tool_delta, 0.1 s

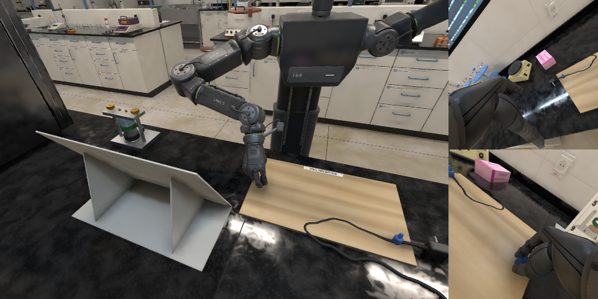R 97 496 495, 22 97 -5, -23 0 -97, 14, tips 12 21 105, 19 44 106, 5 53 105, -8 33 49, -18 33 44. L 579 186 491, 0 100 0, 10 0 99, 81, tips 13 10 103, 18 -89 104, 3 -90 105, -11 -90 102, -24 -88 86. Base. Camera 1424, -3 60 80, 100 5 0

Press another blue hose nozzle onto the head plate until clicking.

R500500487500500500524t500489499i500521499m500514500r500500503l501500501 B500500500
